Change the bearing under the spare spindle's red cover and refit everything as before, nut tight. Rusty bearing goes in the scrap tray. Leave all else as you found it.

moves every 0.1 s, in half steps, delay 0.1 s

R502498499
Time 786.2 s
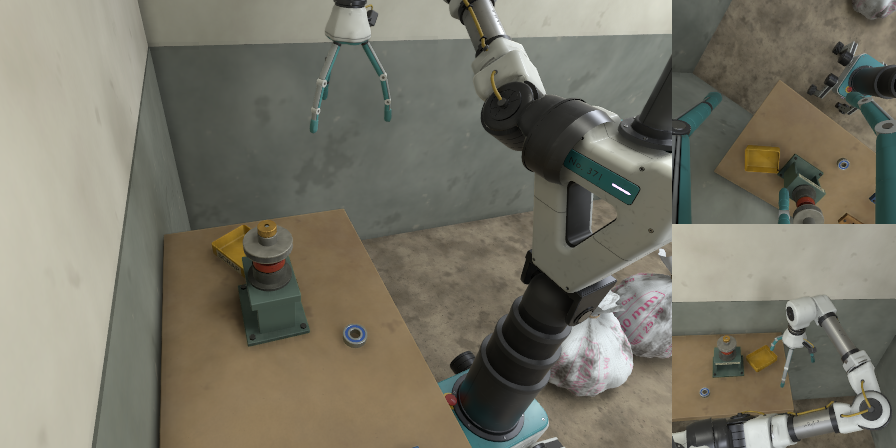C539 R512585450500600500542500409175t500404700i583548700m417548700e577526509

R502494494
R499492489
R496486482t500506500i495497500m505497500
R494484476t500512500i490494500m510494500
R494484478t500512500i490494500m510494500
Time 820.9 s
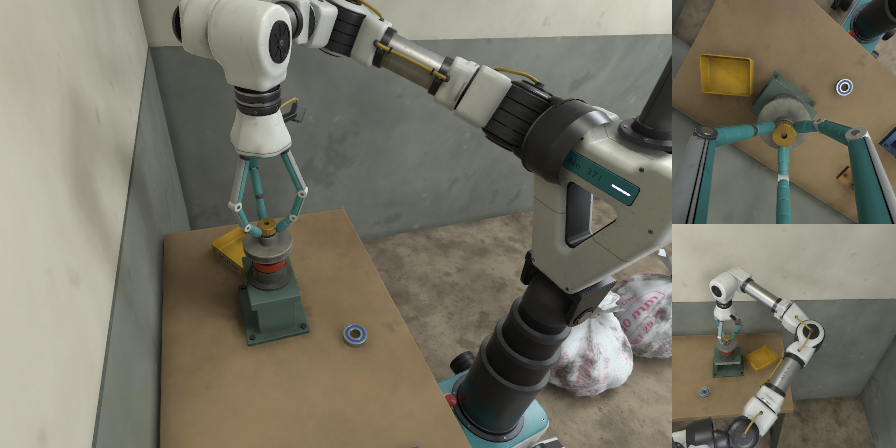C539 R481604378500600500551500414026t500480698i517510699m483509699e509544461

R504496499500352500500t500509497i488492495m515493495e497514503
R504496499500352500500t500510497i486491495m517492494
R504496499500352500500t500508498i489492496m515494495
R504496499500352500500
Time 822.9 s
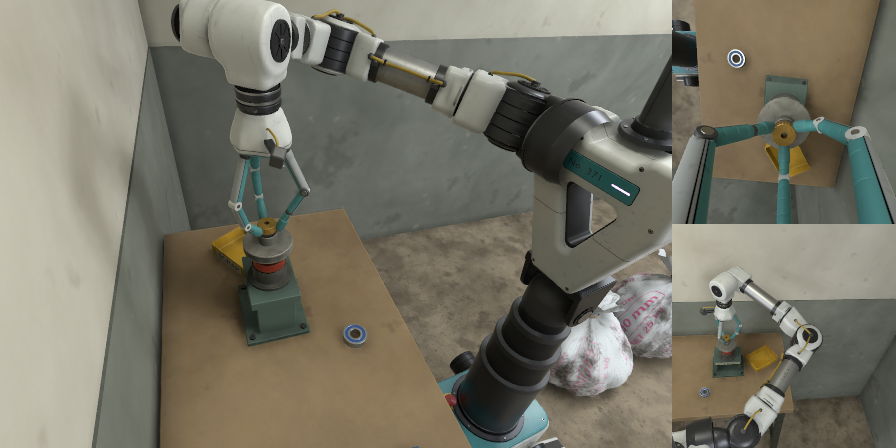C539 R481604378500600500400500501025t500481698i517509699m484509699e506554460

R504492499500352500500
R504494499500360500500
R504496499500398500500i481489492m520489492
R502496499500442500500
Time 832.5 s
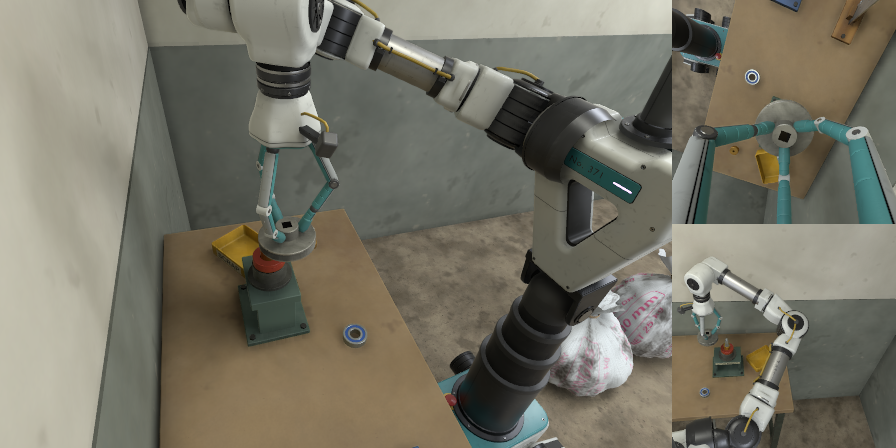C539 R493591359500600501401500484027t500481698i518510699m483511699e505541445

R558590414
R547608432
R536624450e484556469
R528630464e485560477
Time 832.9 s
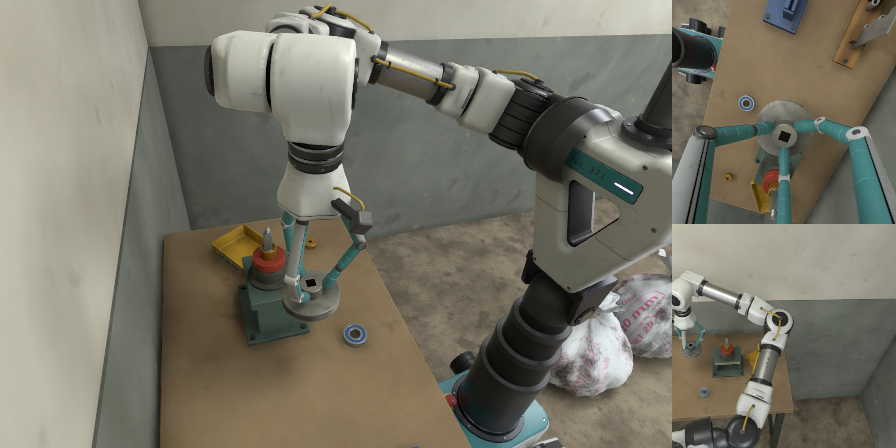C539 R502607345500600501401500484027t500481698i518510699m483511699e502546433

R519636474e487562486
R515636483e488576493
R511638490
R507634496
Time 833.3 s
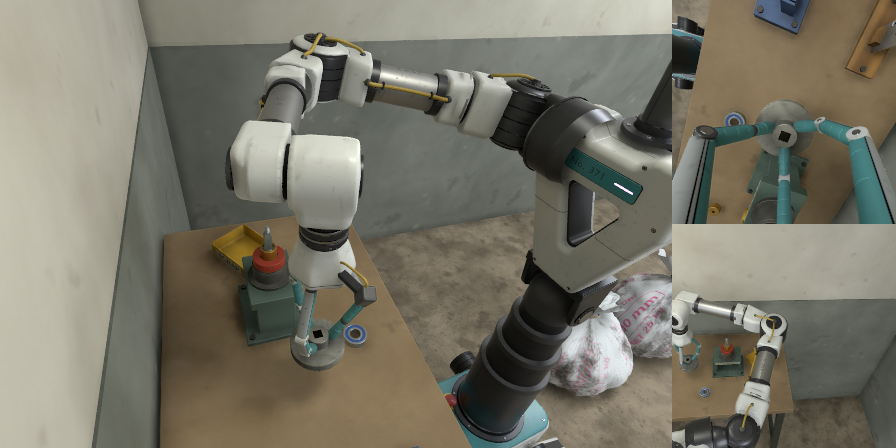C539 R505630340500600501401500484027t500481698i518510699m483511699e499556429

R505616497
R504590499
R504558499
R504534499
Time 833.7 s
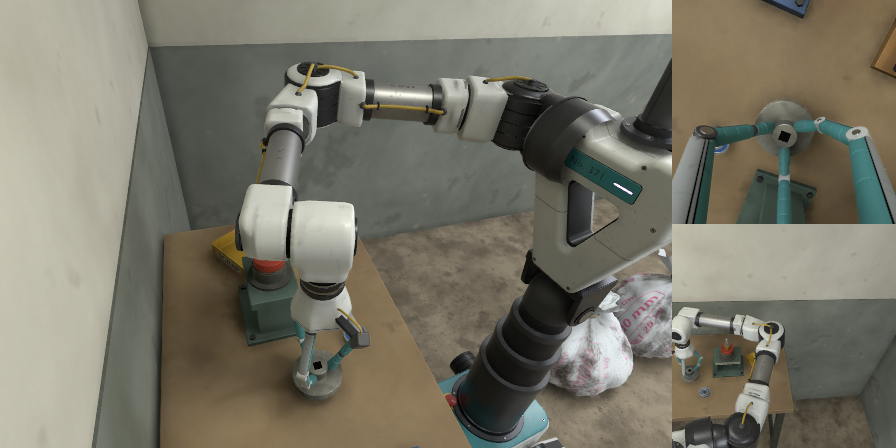C539 R505649340500600500401500484027t500481698i518510699m483511699e498567428

hold
hold
hold
R502500501t500512496i482490493m518490493
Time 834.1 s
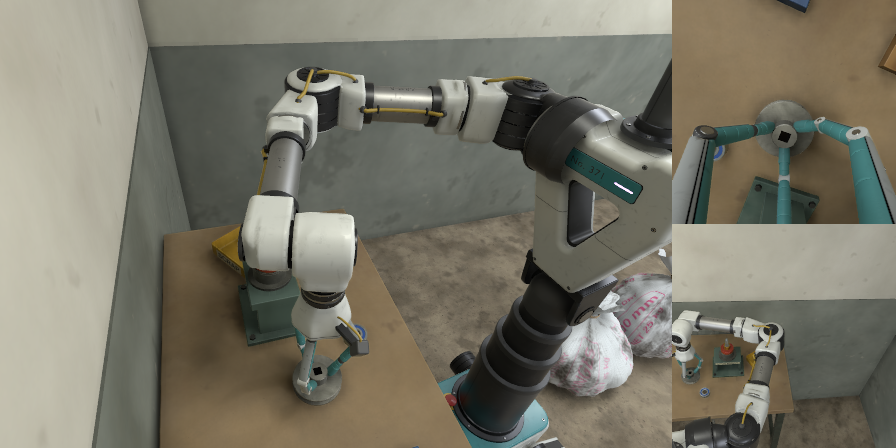C539 R505652340500600500401500484027t500481698i518510699m483511699e498570428

Rt500504499i494496498m506497498
R502498501t500499500i501500500m499500500
Rt500499500i501501500m499501500
R502496499t500499500i501501500m499501500
R502490499t500498500i501501500m498501500
R502472499t500494500i504503500m495503500
R502450499t500496500i503501500m497501500
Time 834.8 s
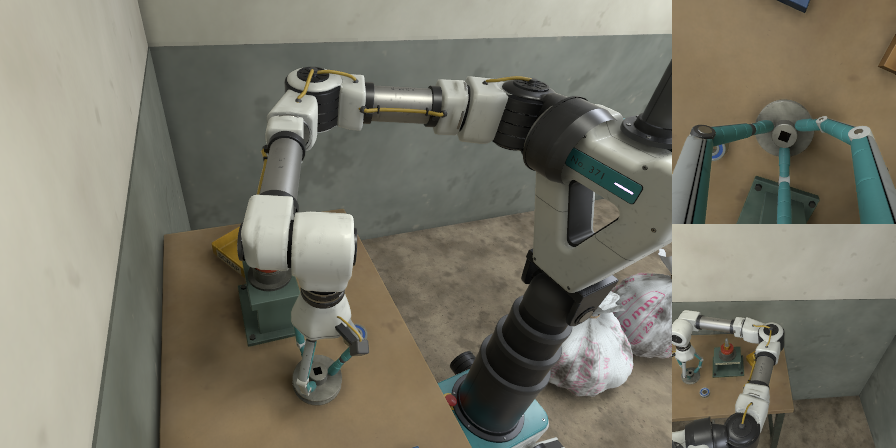C539 R505652340500600500401500484034t500477698i521512699m480512699e498570428

R502418499i502501500m498501500
R502390501t500500501
R501370504
R498360508e507432512
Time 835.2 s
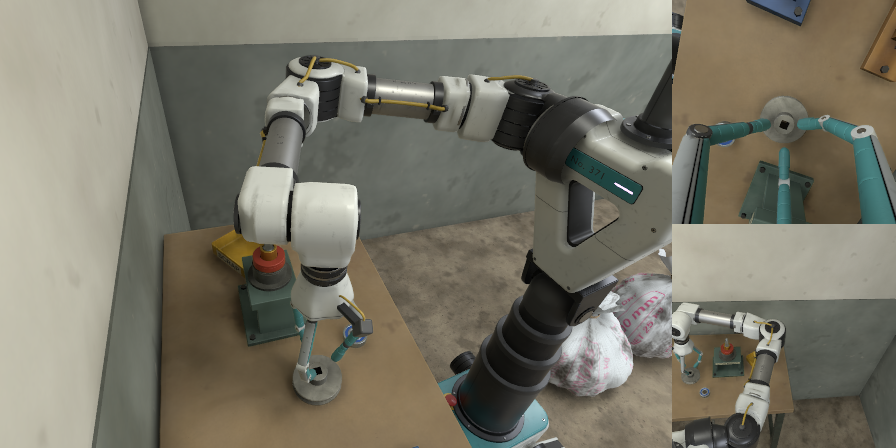C539 R505639340500600500401500484041t500473699i523513699m477514699e499565428

R492360514t500499500e509432519
R488362522
R481366534
R473374549
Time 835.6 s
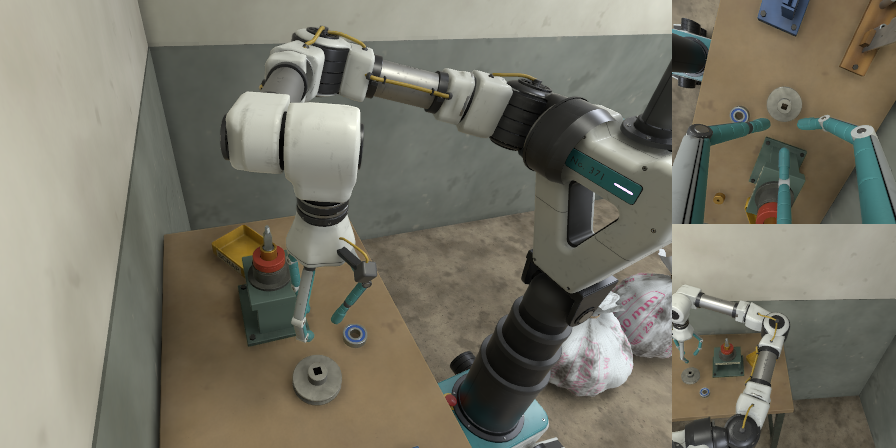C539 R503616343500600500401500484041t500472699i523513699m477514699e500554431

R460390566
R449408584
R441436598
R434460609e520498594
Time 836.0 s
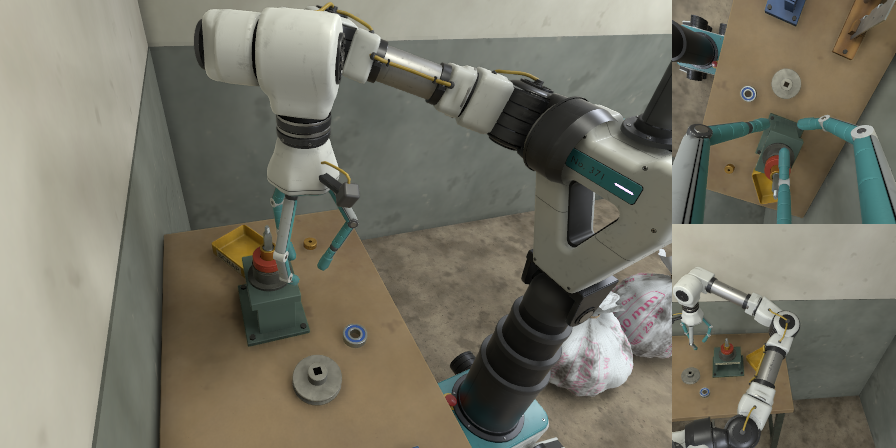C539 R496599354500600500401500484041t500472699i523513699m477514699e502547438

R433484612
R434500609
R448528587
R463558561
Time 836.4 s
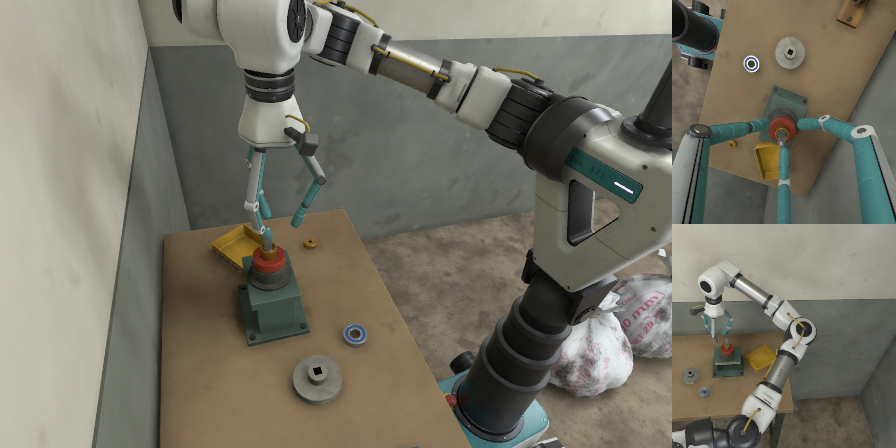C539 R485596372500600500401500484041t500472699i523513699m477514699e505547453

R482588530
R493604511
R502592501
R504568499t500502500i499499500m502498500e501526513
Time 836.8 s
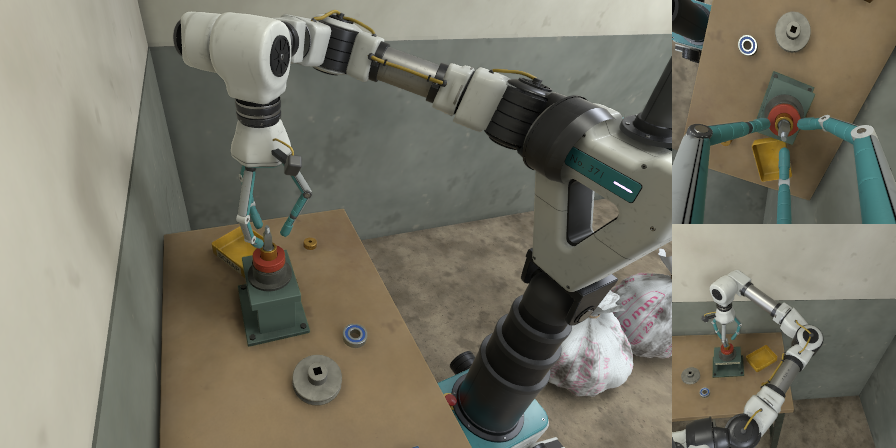C539 R481610378500600500401500484041t500472699i523513699m477514699e506554460

R504538499t500508500i494496500m507496500
Rt500501500i499499500m501499500
R502504499t500506498i492496498m507496498
R502500499t500504500i498499500m503498500
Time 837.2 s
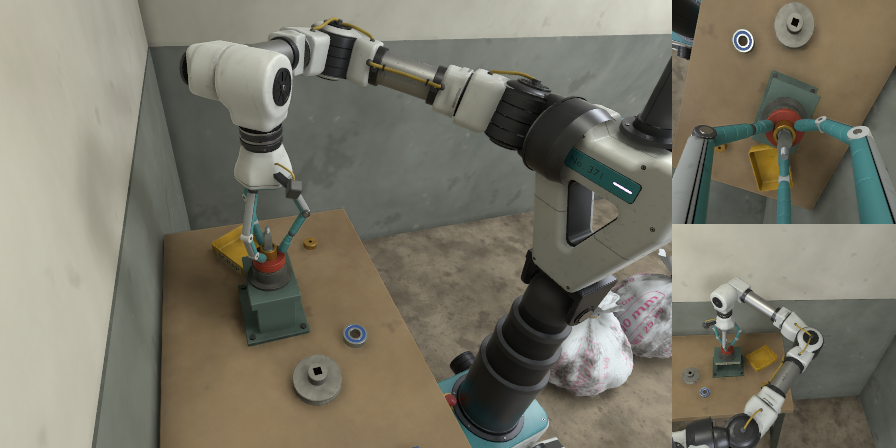C539 R481617378500600500401500484033t500476699i520511699m481511699e506557462

Rt500503501i498499501
Rt500497501i503502501m497501501
Rt500502499i496497499m504497499
Rt500508498i489494497m510494497
Rt500510497i488493496m512493496
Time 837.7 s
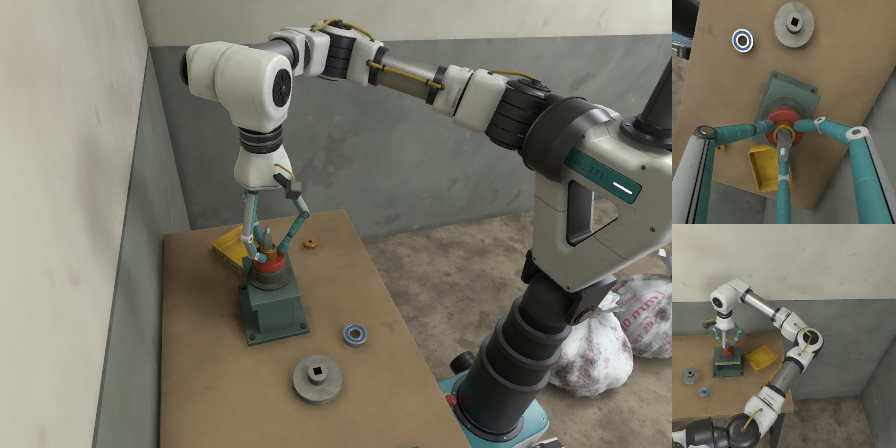C539 R481618378500600500401500484028t500479699i518510699m483509699e506557462

R502496499t500509497i488493496m512493496
R502484499m512493496
R502470499i488493496m513493496
R502444499t500509498i487493496
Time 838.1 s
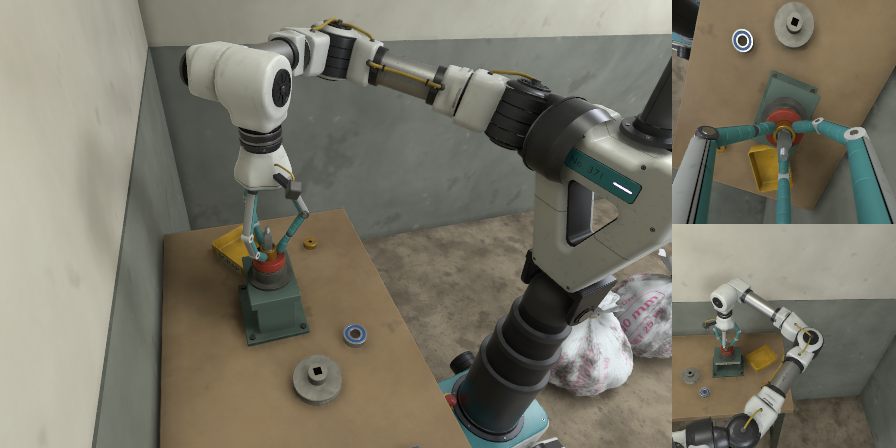C539 R481617378500600500401500484023t500482698i516509699m485508699e506557462

R504422499
R504406499m514492495
R505402495t500510497i485492495
R503408482t500511497i484491494m516491494
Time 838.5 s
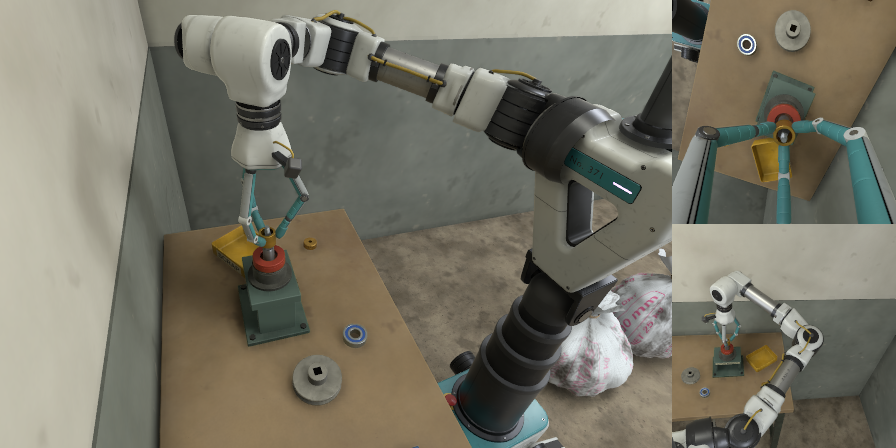C539 R481607378500600500401500484023t500482699i516509699m485509699e507553461

R502420461t500512496m517490493e498448460
R501442426i483491494e493444434
R501468395e487452410
R502496370e480474389
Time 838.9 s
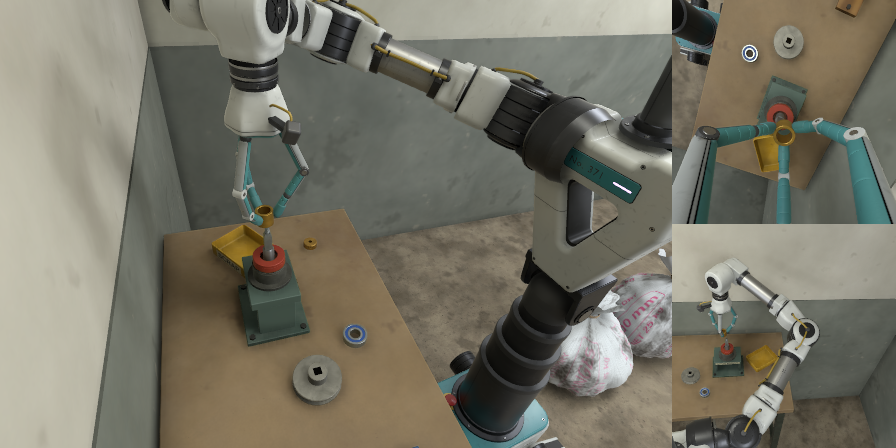C539 R481594373500600500401500484022t500482698i516509699m485509699e506545454

R499518363e479494385
R501546372e480514395
R501572386e482530410
R501598409e484542429
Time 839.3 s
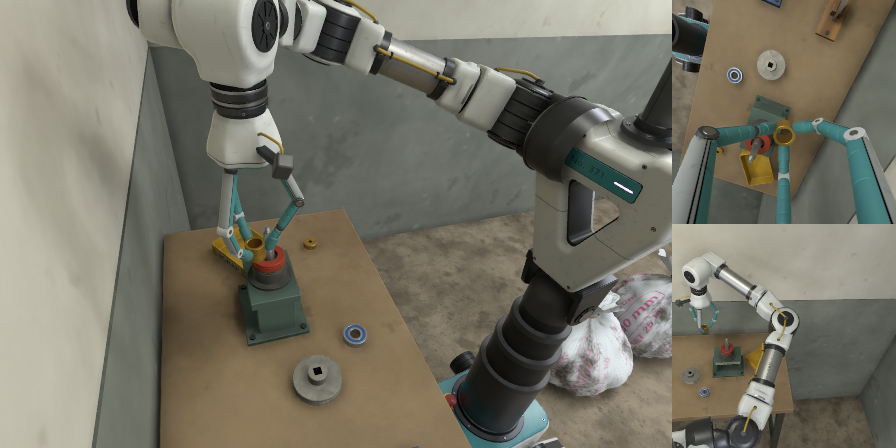C539 R481595352500600501401500484022t500483698i516509699m485509699e503542435

R501614428e485550446
R502624447
R505630460
R503636472
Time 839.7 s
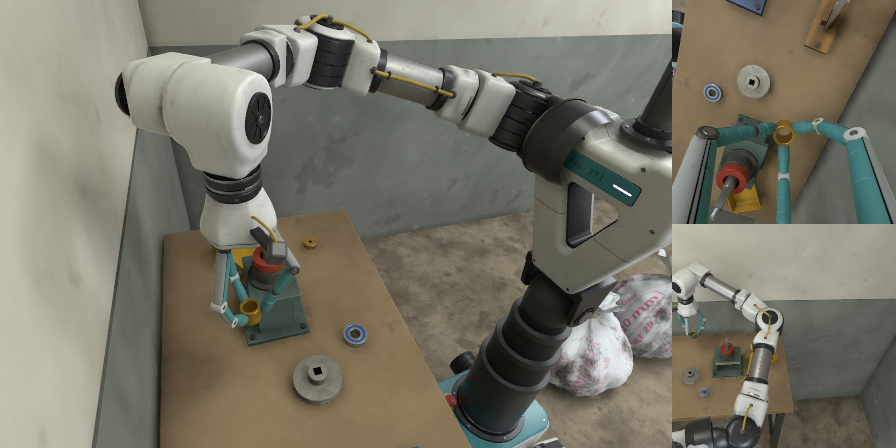C539 R480613338500600501401500484022t500483698i516509699m485509699e501549424

R503640482
R503640488
R504634493
R503612497
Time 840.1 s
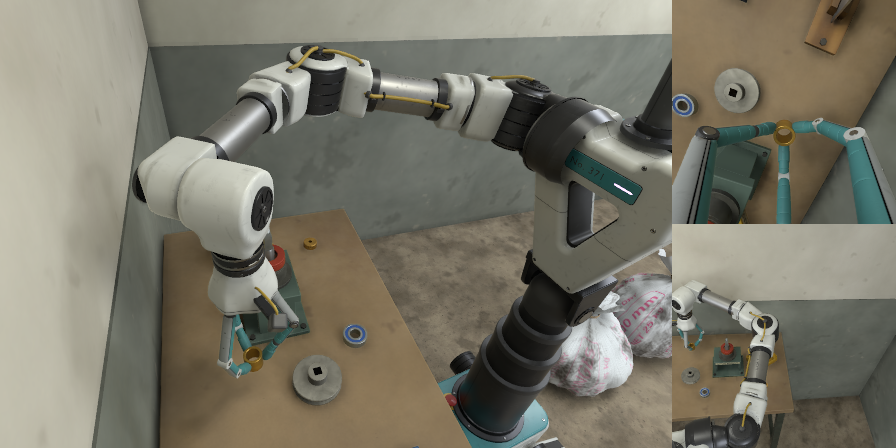C539 R480636335500600501401500484022t500483698i516509699m485509699e499560421

R502588499
R502558499
R504536499
hold
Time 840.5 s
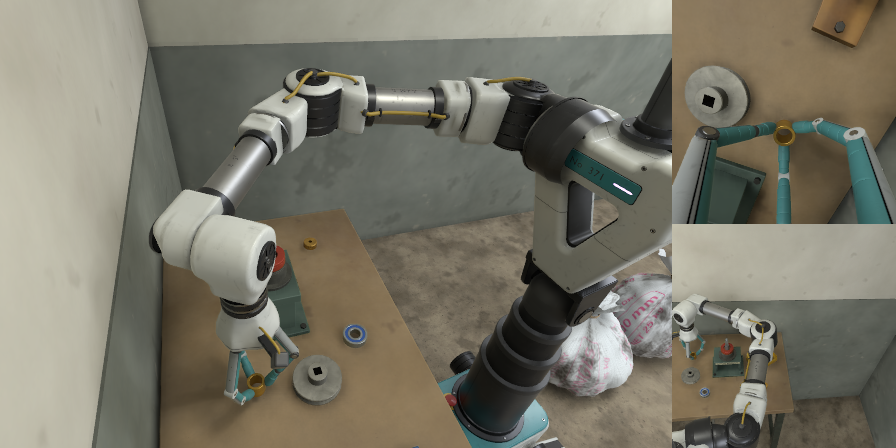C539 R480652334500600500401500484022t500483698i516509699m485509699e498568421

R502506501
hold
hold
R502500501t500505498i491495497m509495497
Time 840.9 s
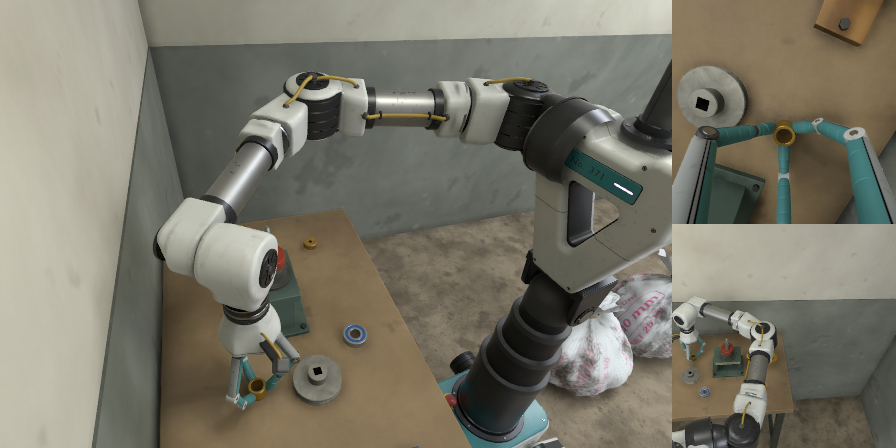C539 R480655334500600500401500484022t500482698i516509699m485508699e498570421

R502498501t500500501i500500501m500500501
Rt500499500i501501500m499501500
Rt500499500i501501500m499501500
R502496499t500498499i501501499m498501499
R502488499t500498500i502501500m498501500
R502470499t500494500i505503500m494503500
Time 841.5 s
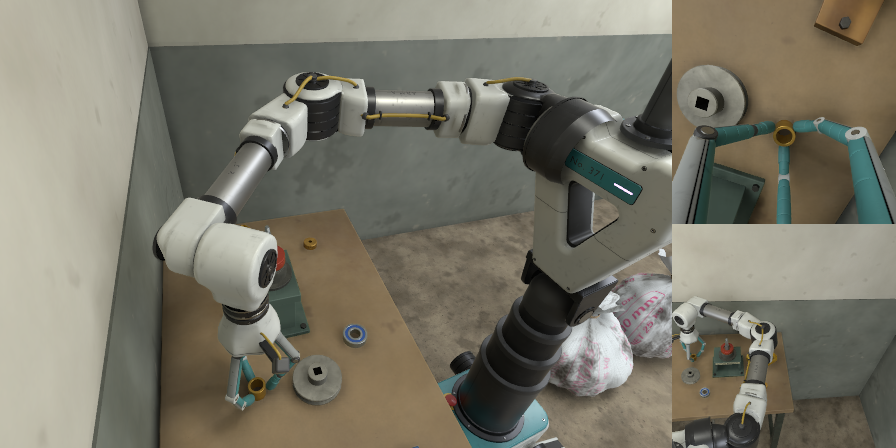C539 R480655334500600500401500484027t500480699i518510699m483510699e498570421

R502446499t500496501i504502501m496502501
R502412501t500492501i507504501m492505501
R504384501t500488500i510506500m490506500
R503364505t500485500i513507500m487508500
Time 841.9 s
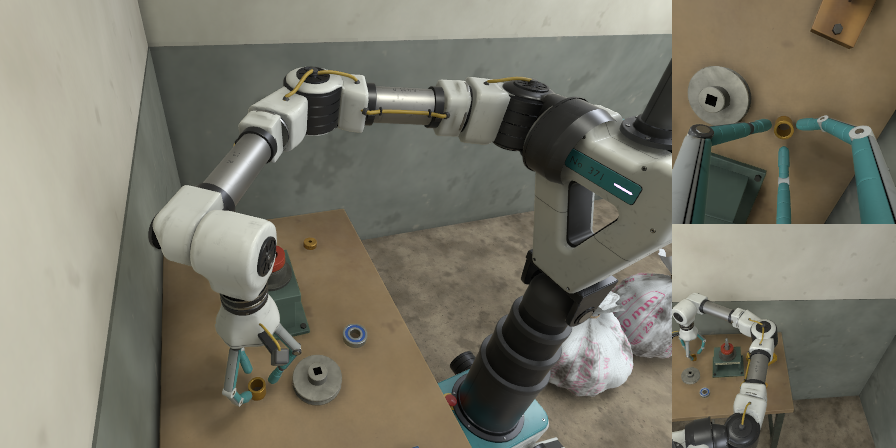C539 R480648334500600500401500484040t500474699i523513700m477513700e498566421

R504356509
R504354518i505503500
R503356528
R503360544
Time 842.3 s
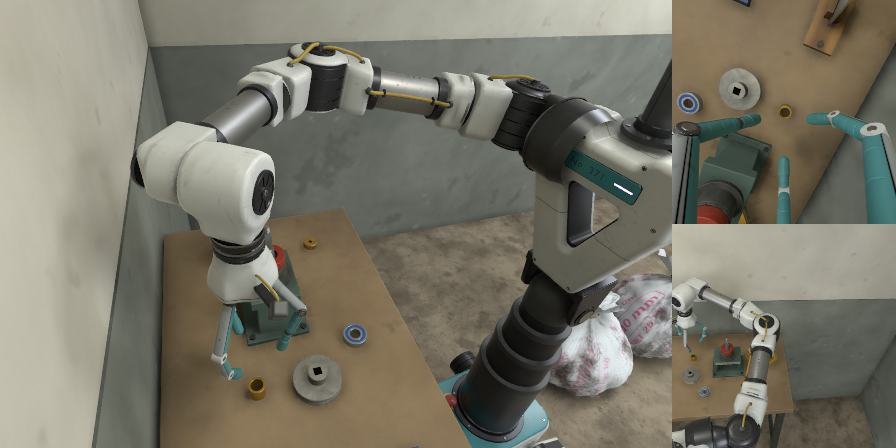C539 R480626336500600500401500484069t500459699i535520700m465521700e499556423

R504368561
R505384582
R506406603
R507434622
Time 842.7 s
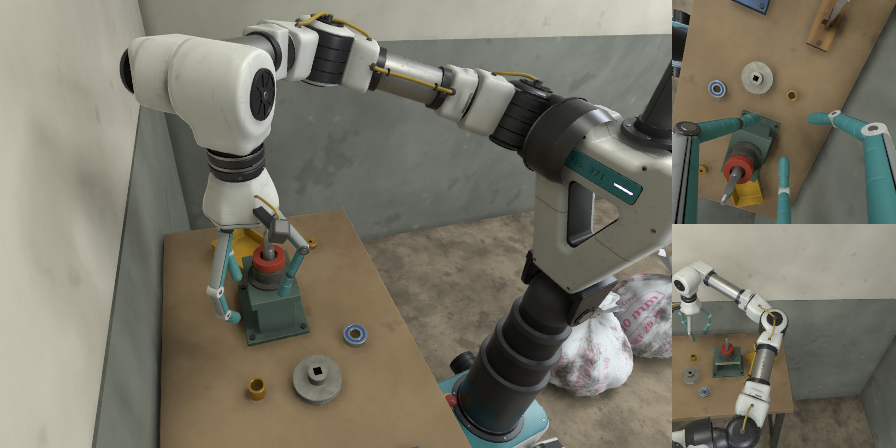C539 R480604345500600500401500484070t500459699i536521700m464521700e501547430

R506462634e522494618
R505488636
R504510623
R505548590
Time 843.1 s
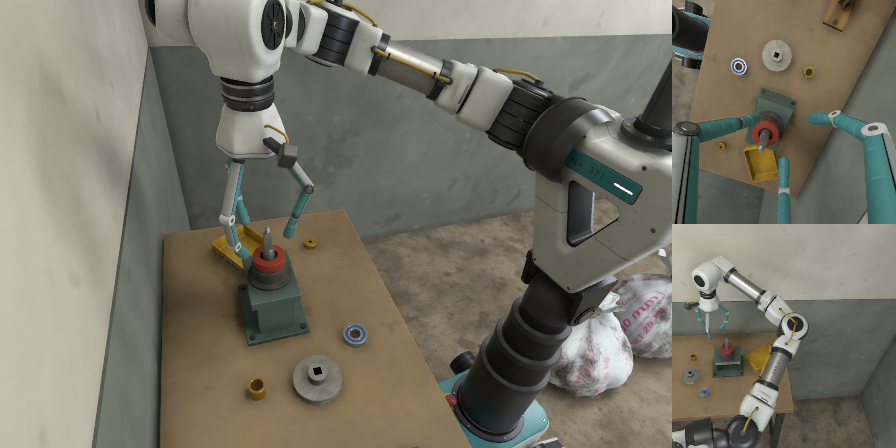C539 R481596365499600500401499484070t500459699i536521700m464521700e505545449

R504582555
R504610524
R502618507
R504600499
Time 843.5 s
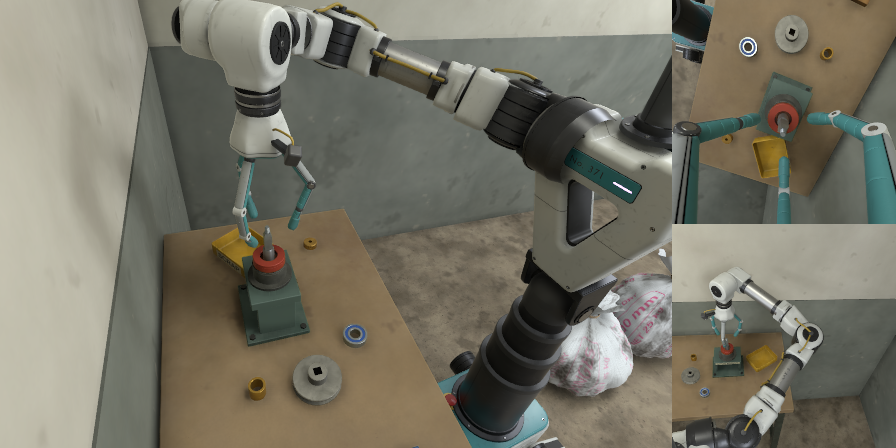C539 R481607378500600500401500484070t500459699i536521700m464521700e507552461

R505574497t500502500i498498500m502498500e501526513
R502542499t500508500i493496500m504497500e502512509
R502520501t500505500i496497500m504497500e502506507
Rt500505500i495498500m505498500
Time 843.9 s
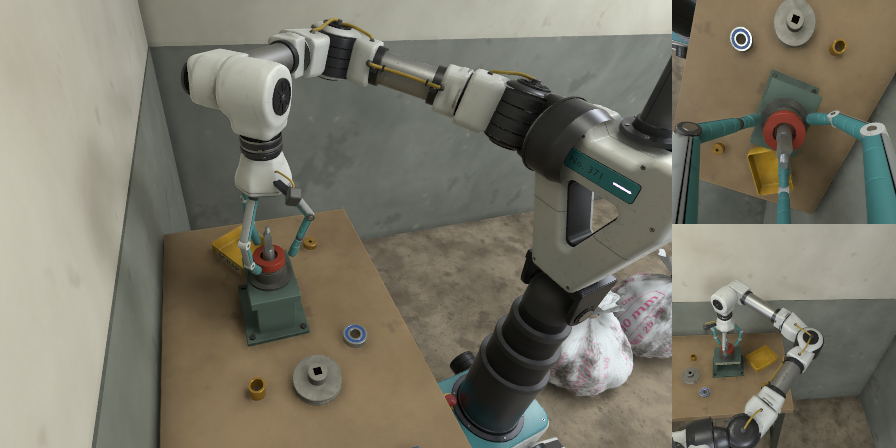C539 R481621378500600500401500484064t500462699i533519700m466519700e507557462

Rt500504500i496498500m505498500
Rt500502500i497498499m503499499
Rt500507498i490494497m509494497
Rt500514497i482489495m517490495
Rt500516496i479487494m520489494
